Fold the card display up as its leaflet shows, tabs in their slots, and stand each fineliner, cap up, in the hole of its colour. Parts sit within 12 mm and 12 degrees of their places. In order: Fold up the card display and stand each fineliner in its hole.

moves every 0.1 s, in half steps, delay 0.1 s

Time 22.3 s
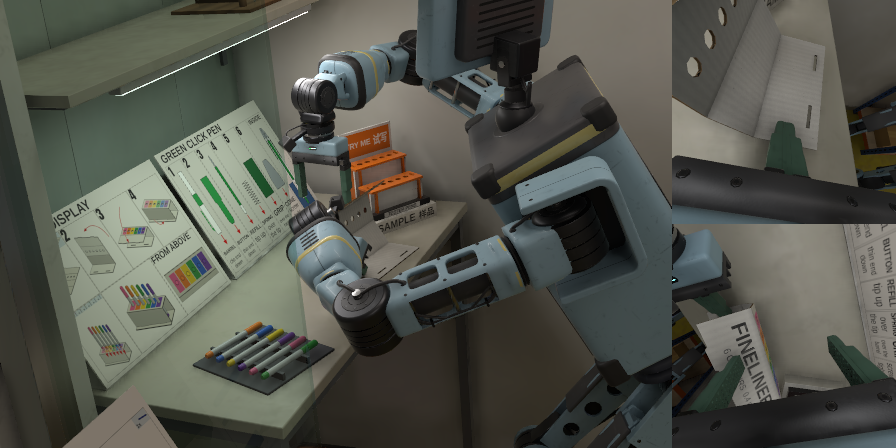C522 R480672713499600500417499555099e533615768 L495705692537573558584501445000e497676586

R567530455
R560544462 L498526500494500501500
R550552467
R543558472
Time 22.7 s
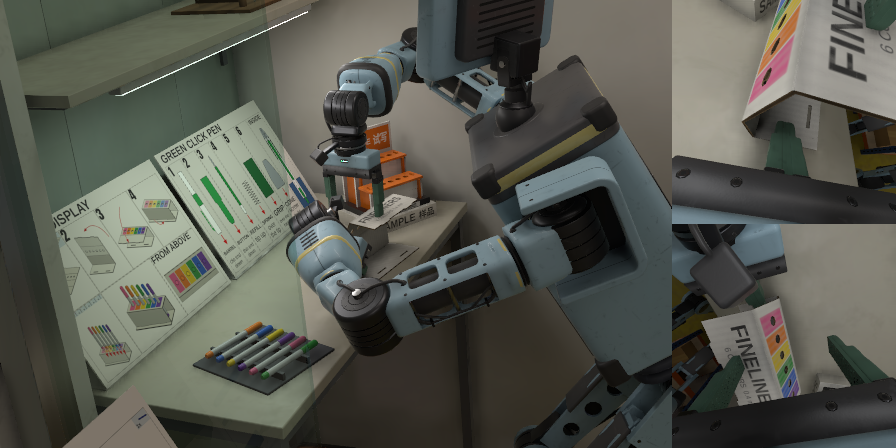C522 R495678703499600500417500556100e535614769 L495705692537573558584500445000e496676586

R526562485
R506560497e484524498
R491552507502500504500e486524500
R481544512505500507500
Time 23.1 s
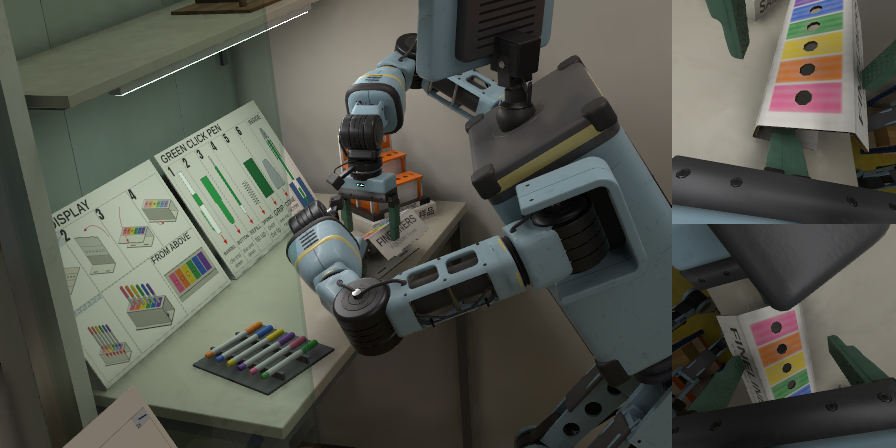C522 R500690699500600499417500556100e532617768 L495705692537573558584500445000e496676587

R481532512507498509500
R487524510509498511500
R493518505510500513500e491502491
R498512500510500515489e489506489
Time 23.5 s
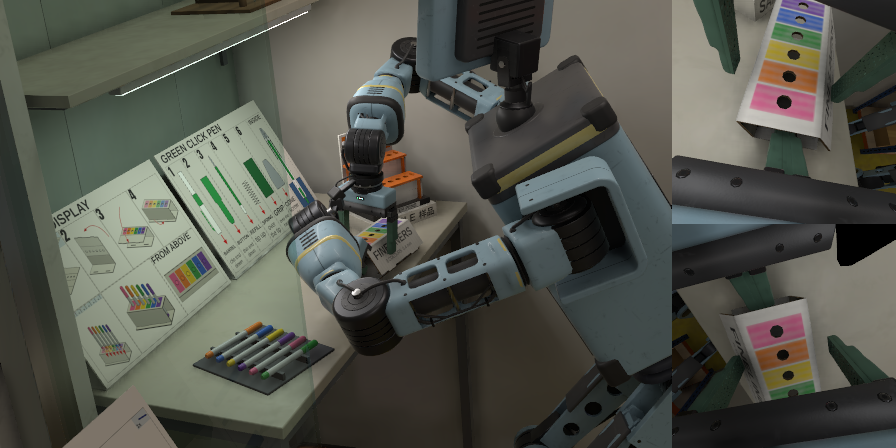C522 R497696701492600505417491555100e530619767 L495705692537573557584500445000e496676587

R505510495510500515500e489504489
R511508493510500513482e486504488
R513506492507500511500e489504491
R513502490505500507476e489506491
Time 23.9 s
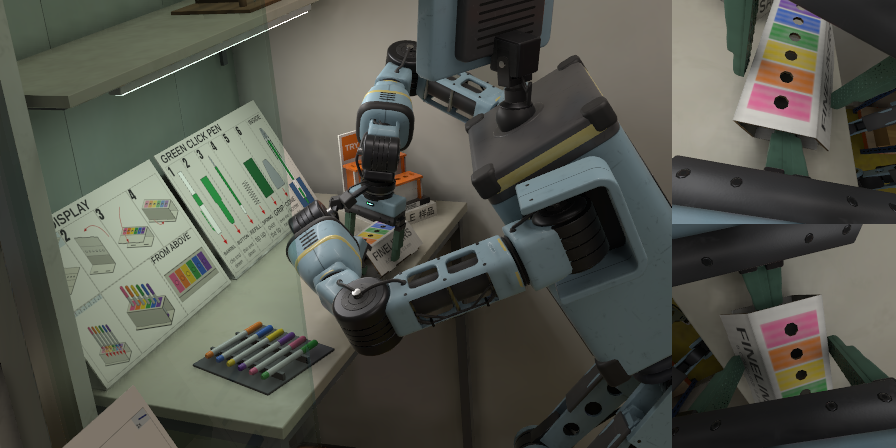C522 R499698700482598512419479554100e528620765 L495705692537573557584500445000e496676587

R513502490503500506500
R511502493502500504500
R506502497502500502490
hold
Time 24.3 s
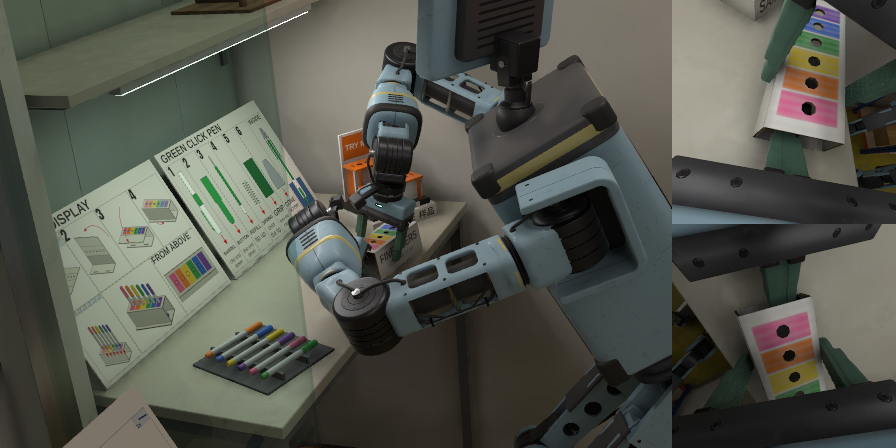C522 R502698698478597514420474554072e526620763 L495705692537573557584500445000e496676587

hold
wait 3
R498502500500500500500 L498502500500500500500
hold
hold
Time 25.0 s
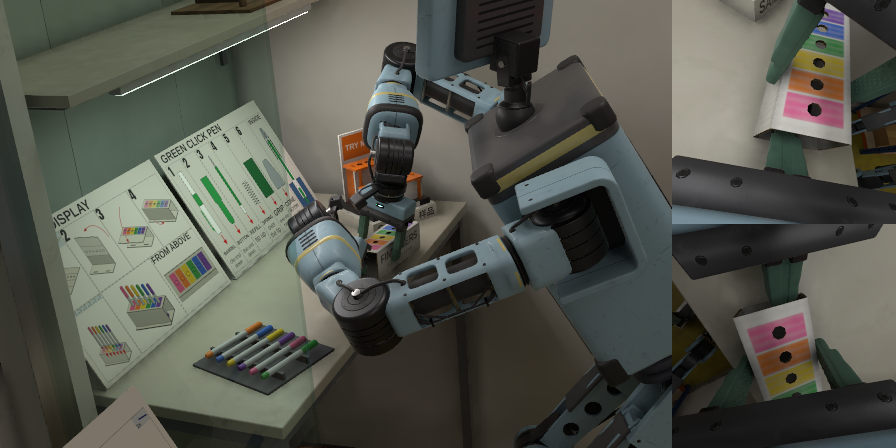C522 R502698698478597514420474554070e526620762 L495705692538572558584500445000e496676586

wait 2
R500500500 L500516500496500500500
R502500500502498500500 L500526500
L500528500496500500500
L500528500
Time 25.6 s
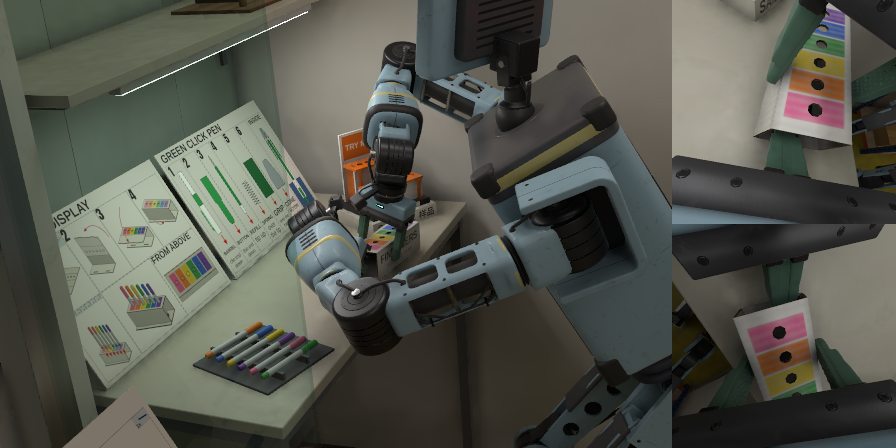C522 R502698698478596514420474554070e526620762 L495705692538573558584500445000e496676587

R500500502
hold
R500500502500498496500
R498496502493498489500
R496492502488498481500
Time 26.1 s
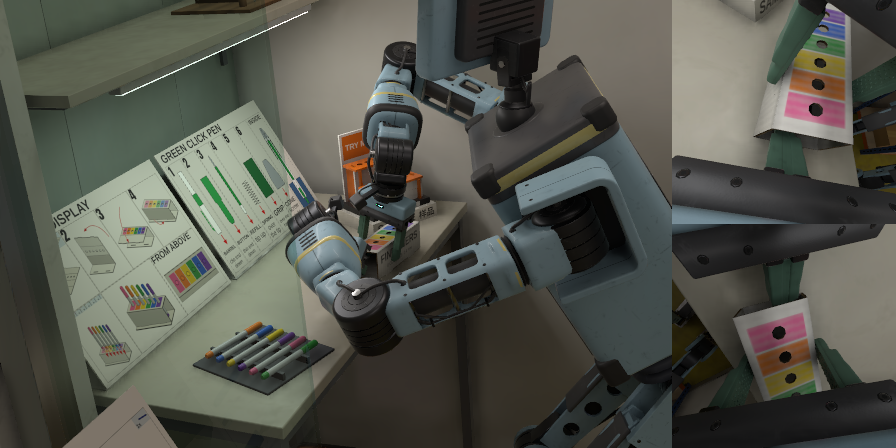C522 R502698698480597513419476554069e526620762 L495705692538572558584500445000e497676587

R495492505488500481500
R495494505490500485500
R495498505497500494503
R493502505505500505500
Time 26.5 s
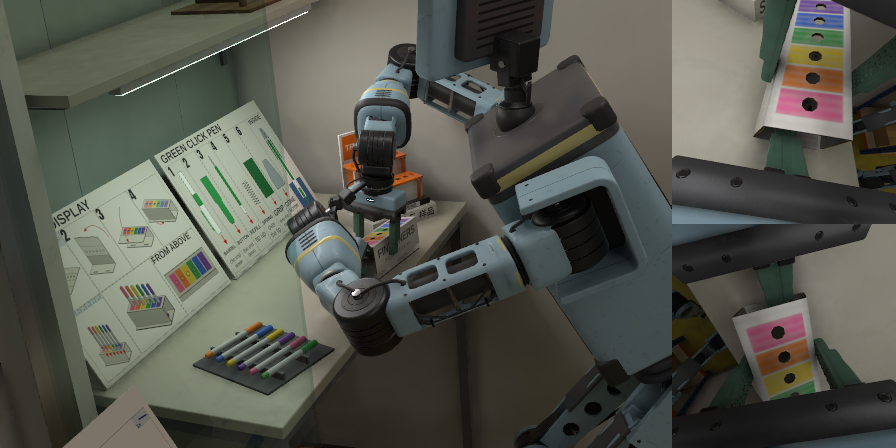C522 R501696698491599505417490555069e528622767 L495705692538572558584500445000e497676587

R493506505510500515500
R491508505513500521497
R491508507512500517500
R489508507509500511500
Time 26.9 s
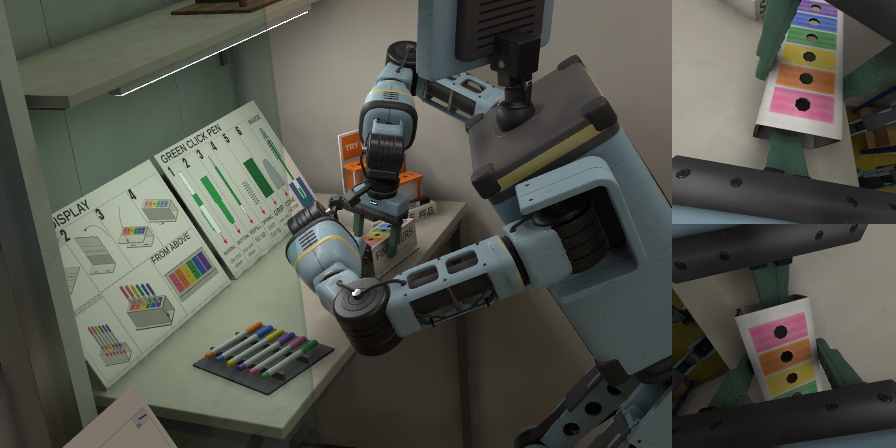C522 R500697699480597513419476554071e527620764 L495705692538572558584500445000e497676587

R487510508
R487510510e499512504
R489508507
R493506505500500502496
